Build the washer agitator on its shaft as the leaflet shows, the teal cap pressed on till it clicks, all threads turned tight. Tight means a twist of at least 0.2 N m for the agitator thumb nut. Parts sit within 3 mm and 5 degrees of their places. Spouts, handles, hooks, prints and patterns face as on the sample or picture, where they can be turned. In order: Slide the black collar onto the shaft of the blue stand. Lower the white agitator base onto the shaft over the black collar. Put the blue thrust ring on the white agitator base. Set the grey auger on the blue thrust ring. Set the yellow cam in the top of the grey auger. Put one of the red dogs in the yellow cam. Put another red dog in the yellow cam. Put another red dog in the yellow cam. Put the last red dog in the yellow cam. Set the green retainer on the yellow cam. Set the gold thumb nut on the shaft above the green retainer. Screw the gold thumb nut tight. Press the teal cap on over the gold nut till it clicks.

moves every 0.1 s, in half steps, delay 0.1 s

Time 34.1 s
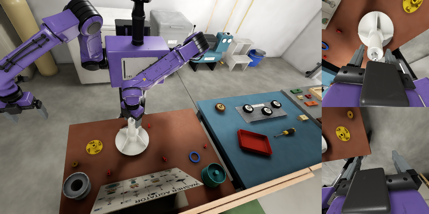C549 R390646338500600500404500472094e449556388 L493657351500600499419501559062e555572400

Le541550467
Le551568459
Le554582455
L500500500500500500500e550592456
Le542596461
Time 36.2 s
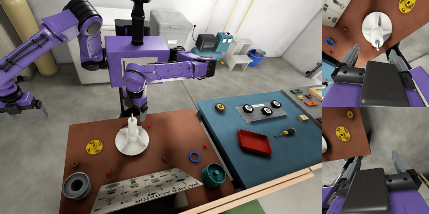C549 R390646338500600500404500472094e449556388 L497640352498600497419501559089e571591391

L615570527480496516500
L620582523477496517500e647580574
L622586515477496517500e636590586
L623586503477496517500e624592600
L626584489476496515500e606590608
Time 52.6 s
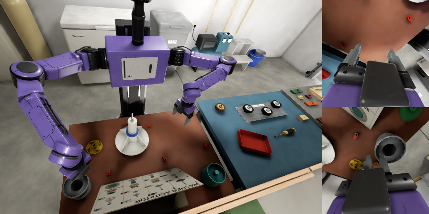C549 R449677295500600500452500413024e397604358 L558666370500600499434500575081e617609430

R498516501
R498532501
R496544501
R498544501
R500532502
R500518500
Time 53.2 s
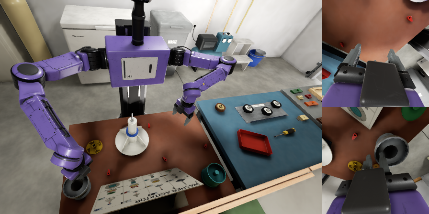C549 R449682295500600500451500413024e397606358 L558666370500600499434500575081e617608430

hold
R500502500
hold
hold
R500500500500500500476
hold
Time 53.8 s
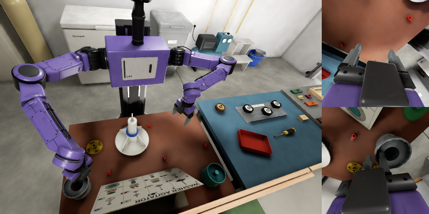C549 R449685295500600500452500413024e397607357 L558666370500600499434500575081e617608430

hold
hold
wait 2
R501472502500498500500
R504444507500494500500
R510416517500480500500e484474517
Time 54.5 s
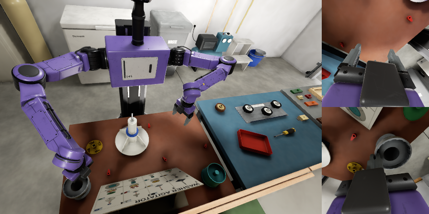C549 R449685295500600500452500413004e397606357 L558666370500600499434500575081e617608430

R515402530500466500500
R521398540500454500500
R524400545500450500500
R526404545500448500500
R526406547500446500500
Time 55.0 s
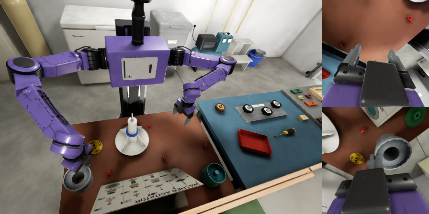C549 R452667301500600500471500404004e394601361 L558666370500600499434500575081e617609430

R528406548500446500500e492474515
R528406548500446500500
R528406548500446500500
R528406548500446500500
R528406548500446500500
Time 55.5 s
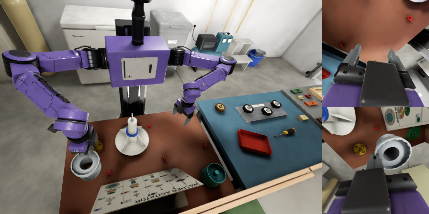C549 R457649310501600500506500400004e392595364 L558666370500600499434500575081e617609430

R528406548498446500500
R528408548498446500500e508470510
R527410550498446500500e508472508
R530416555500448502500e510472509
R533422559500448502500
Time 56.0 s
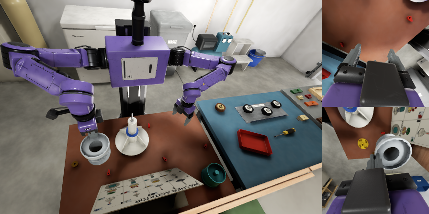C549 R461633318501600500538500407004e393589366 L558666370500600499434500575081e617609430

R536432564500448500500
R539438569500448500500
R542448574500446500500
R545454579500446500500
R548462583500446500500
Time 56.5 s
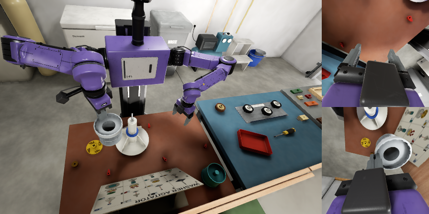C549 R469618331500600500570500429004e396583368 L558666370500600499434500575081e617608430

R549466586500448500500
R549468588500448498500e520482501
R547472585500450498500e523486497
R539494571500458498500
R529520552500470500500
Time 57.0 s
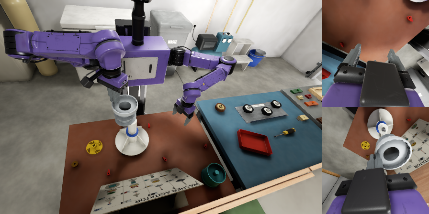C549 R478612348500600500591500458004e400579369 L558666370500600499434500575081e617608430

R517548531
R509564514500492500500
R503568505
R500562502
R500542502
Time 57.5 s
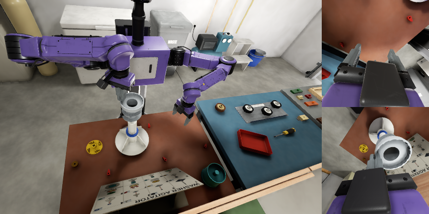C549 R482620354499600500596501471004e401582366 L558666370500600499434500575081e617609430

R500524500
R500510500
hold
hold
hold
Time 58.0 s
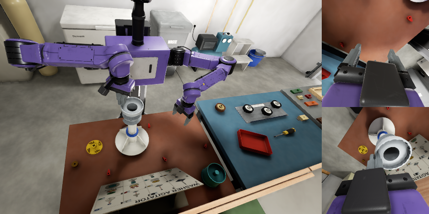C549 R482625354500600500596500471004e400584365 L558666370500600499434500575081e617609430

hold
R500510500499500498500
R502524499499500496500
R500540498e493528488
R500550500e493532486
R500568500e494540482
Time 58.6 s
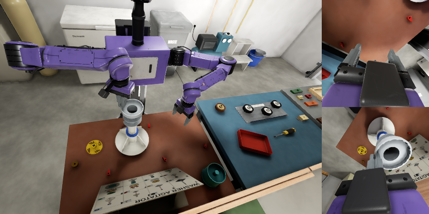C549 R482629354501600500596499471004e399586364 L558666370500600499434500575081e617609430

R500584500
R500592500
R500592500
R500578500
R500560500
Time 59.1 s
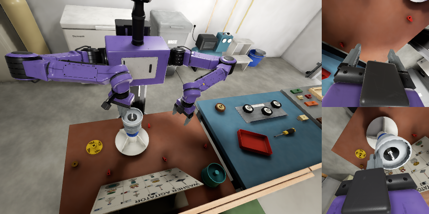C549 R482646354501600500596499471004e398594361 L558666370500600499434500575081e617608430

R500536500
hold
hold
hold
hold
R500502500500500500513
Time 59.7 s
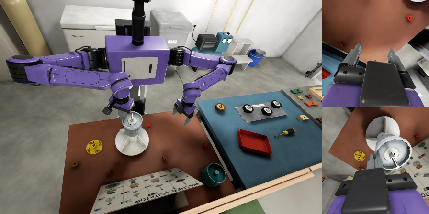C549 R482652354501600500596499471004e398597360 L558666370500600499434500575081e617608430

hold
hold
hold
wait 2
R500472500
R500442500e502478507
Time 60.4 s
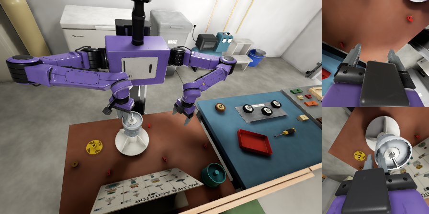C549 R482652354501600500596499471017e398598360 L558666370500600499434500575081e617608430

R496412499e501464515
R486406497e495464519
R459450484500498502500e468492523
R428510473501496502500
R410568464
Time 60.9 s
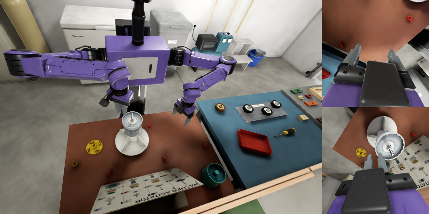C549 R481640354501600499596498471017e397592362 L558666370500600499434500575081e617608430

R404600463501496502500
R409618466500496502500
R417624470500494502500
R422628473500494500500
R423630471500494500500
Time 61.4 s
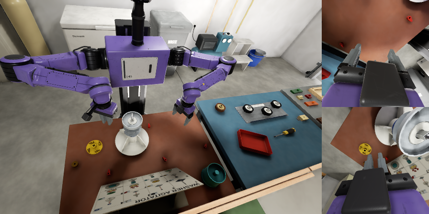C549 R463656346500600500597500474017e382605369 L558666370500600499434500575081e617609430

R423632471
R423630471498496500500
R426628474498496501500
R434622476e474542533 Le500498500
R451604482500496502500
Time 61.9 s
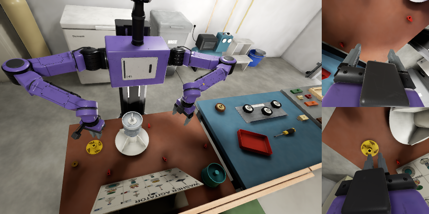C549 R449682341501600500597499477017e373616377 L558666370500600499434500575081e617609430

R470584489500498500500
R485552494
R494528499
R498512500
hold
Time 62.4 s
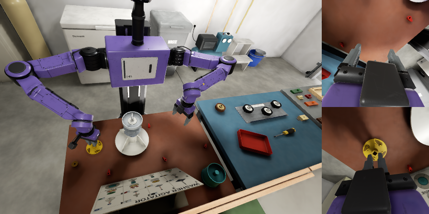C549 R442697338500600500598500478017e372621379 L558666370500600499434500575081e617608430

hold
hold
hold
R502508500500500500522
R500516502
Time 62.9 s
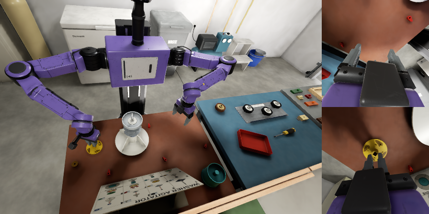C549 R442698338500600500598500478023e372621379 L558666370500600499434500575081e617608430

R500524502
R500528502
R500532500
R500536500
R500528500
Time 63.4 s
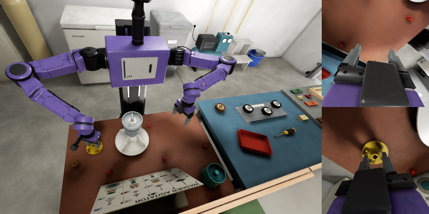C549 R442703339500600500598500478039e372622378 L558666370500600499434500575081e617608430

hold
hold
hold
hold
R500500500500500500481
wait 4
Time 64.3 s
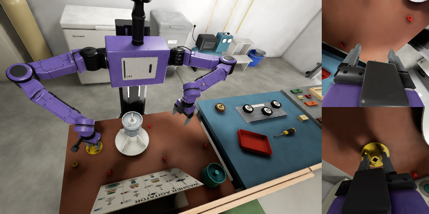C549 R442706339500600500598500478039e373623377 L558666370500600499434500575081e617608430

hold
hold
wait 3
R502474500
R506444501500502500500
R518406504498504500500
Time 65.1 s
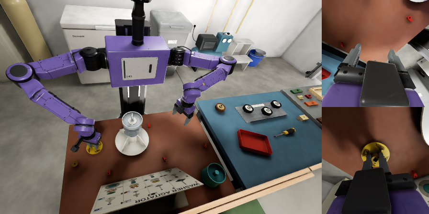C549 R442704339500600500598500478023e373622377 L558666370500600499434500575081e617608430

R529382507500508500500
R540366512500510500500
R549360512500512500500
R553358513500512500500e521466474
R554358513500512500500e528456470
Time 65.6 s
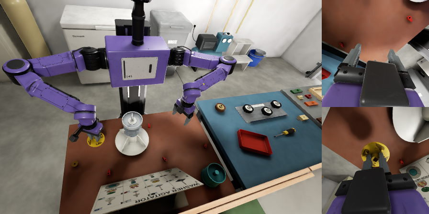C549 R448681340501600499596499473023e373617377 L558666370500600499434500575081e617608430

R554358515502512500500e533452467
R552356515502512500500e539442466
R552356515502512500500
R554358515500512500500
R562362515500514500500
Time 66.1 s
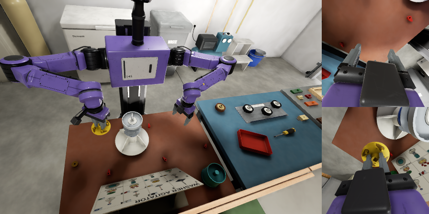C549 R459653343501600500594499465023e379608371 L558666370500600499434500575081e617608430

R574372518500514500500
R595396523500514500500e585420465
R616424530500514500500e602426461
R632456534500514500500e613438459
R634480532500512500500e616448464
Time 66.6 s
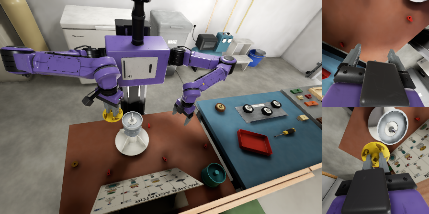C549 R476632347500600499590500456023e392592365 L558666370500600499434500575081e617608430

R609506526500510500500e593470471
R574524518
R539526509500504498500
R516520504
hold
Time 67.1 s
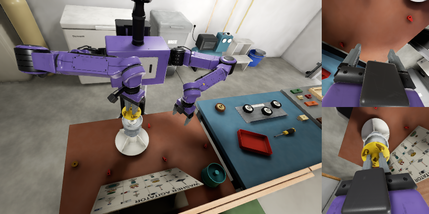C549 R493633351499600500587500452023e409586360 L558666370500600499434500575081e617608430

hold
R502502500
hold
hold
hold
R500510500
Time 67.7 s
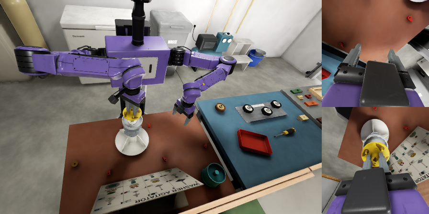C549 R493634351500600500587500451023e410586359 L558666370500600499434500575081e617608430

R500522502500498500500
R498532501
R498538501
R500538500
R500538500
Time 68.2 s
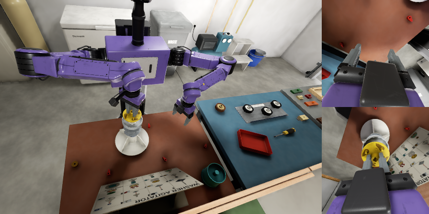C549 R493638351500600500588500452023e409588358 L558666370500600499434500575081e617608430

R500538500
R500538500e498524489
R500538500
R500536500
R500526500500500500497
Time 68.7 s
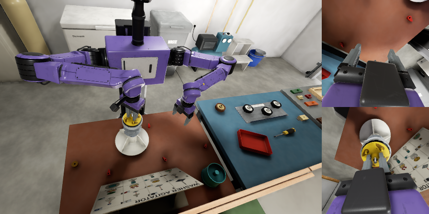C549 R493646351500600500588500452023e409592357 L558666370500600499434500575081e617608430

hold
hold
hold
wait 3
R500500500500500500512
hold
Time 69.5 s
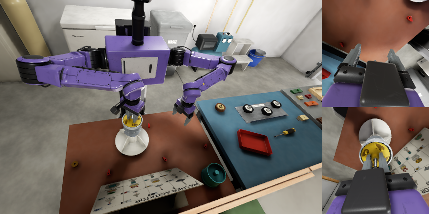C549 R493649351500600500588500452022e409593356 L558666370500600499434500575081e617608430

hold
hold
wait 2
R500474500 L520510493500494500460
R498448500500502500500 L543524482500488500460
R491420494500504500500 L573540470500480500460
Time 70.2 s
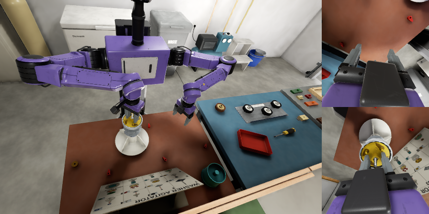C549 R493648351500600500588500452034e409593356 L558666370500600499434500575079e617608430

R476414488500508500500e482466522 L593552463500474500481e511532523
R447444471500520500500e455488524 L607560456500470500500e511534523
R416488455500530500500 L614564453500468500500e509534521
R395528442500538500500 L614564451500468500500
R383552437500542500500 L614564451500468500500
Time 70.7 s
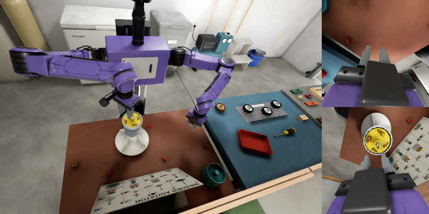C549 R485637346501600500582499443034e404589360 L578677362499600500421500561029e619614434

R383562437500544500500 L616564452500468498500
R385566438500544502500 L616566454499468498500
R385568438501544502500 L611568457499470498500
R385568438501544502500 L598568460498474500500
R383568437500544500500e437556538 L573564470498480500500e497526479
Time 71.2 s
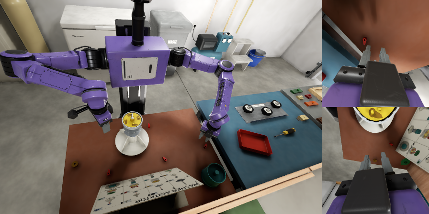C549 R463649334501600500562500422034e387598367 L600690353500600500410500543029e619618433

R383568437500544500500e443554540 L544556480e494526484
R385566440500544502500e449550539 L521540491
R389564440500542502500
R403554448500536502500
R423544459500530502500 L500504500
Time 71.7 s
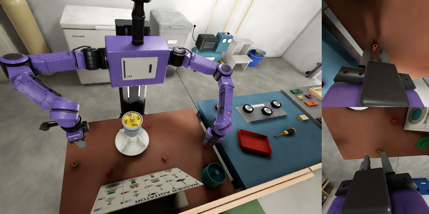C549 R441661322501600500537500407034e376608374 L607699350500600500407500537029e618622431

R452528476
R476514488
hold
hold
R500500500
hold
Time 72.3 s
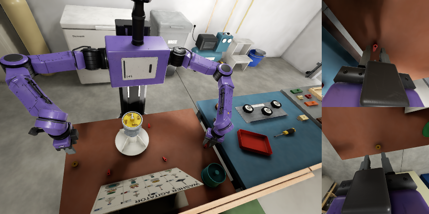C549 R433666318500600500527500404034e374611377 L607699350500600499407500537029e618622431

hold
L500514500
L500530500
L500542500
L500542500
L500530500
hold
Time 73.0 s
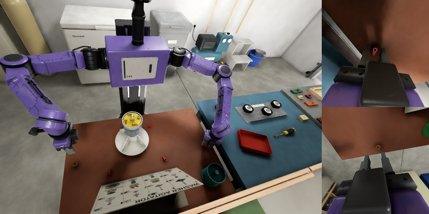C549 R433666318500600500527500404034e374611377 L607705350500600499407500537029e618624430

L500506500
hold
hold
hold
L500500500502500500483
hold
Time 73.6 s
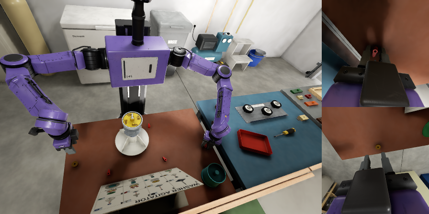C549 R433666318500600500527500404034e374611377 L607706350500600499407500537029e618624429

hold
hold
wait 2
L496472499498502500500
L486446497498508500500
L465426494500520500500
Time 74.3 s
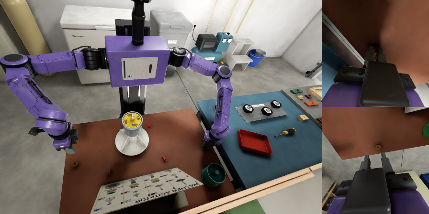C549 R433666318500600500527500404034e374611377 L607706350500600500407500537014e617624429

L443424490500534498500e498480493
L423430488500546498500
L415434484500552498500
L413438483500554500500
L412438483502554500500
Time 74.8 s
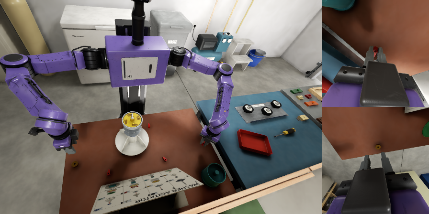C549 R433666318500600500527500404034e374611377 L597692348500600499417501556014e617620428

L411440485502554500500
L409438484502554500500e480480462
L411440485500554500500e477484458
L412438483500554500500e475486457
L412438483500554500500
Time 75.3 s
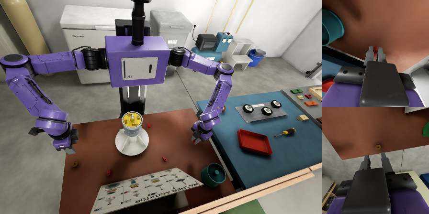C549 R433666318500600500527500404034e374611377 L581682345500600500440500580014e614616421

L412440483500554500500
L412440483500554500500
L412438483500554500500
L411438485500554500500e458478451
L411438485500554500500e456478452
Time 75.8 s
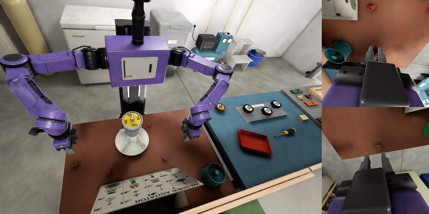C549 R433666318500600500527500404034e374610377 L562668341501600500476500597014e608611412

L410440482500554500500e452480451
L412440483500552500500e450478453
L410438482500554500500e444478452
L411440485500554500500
L411440485500554502500
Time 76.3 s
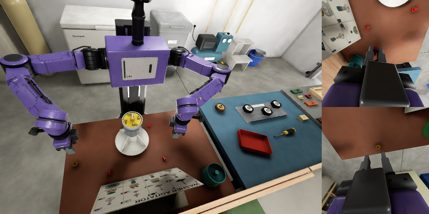C549 R433666318500600500527500404034e374611377 L547658338501600500508500600014e598607402

L411442487500552500500
L410442491500554500500
L408448497500554500500e435482464
L408452505500554500500e440488469
L407456513500554500500e439490471
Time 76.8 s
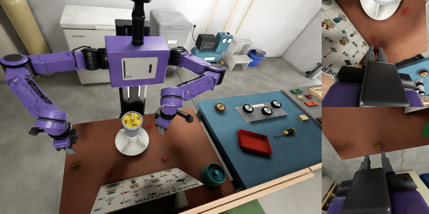C549 R433666318500600500527500404034e374611377 L530646335501600500543500590014e586602394

L405462520500552500500e440490475
L403466526500554500500
L402468532500554502500
L403470536500554500500
L402472538500554500500
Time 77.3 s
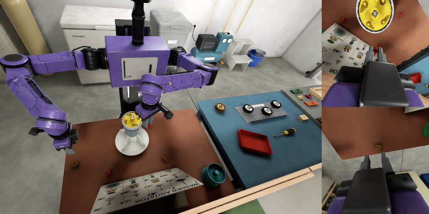C549 R433666318500600500527500404034e374611377 L509638339501600500575500566014e574599389

L402474538500552500500e434496484
L407480537500550500500
L415490535500546502500
L439516524500534502500
L464544514
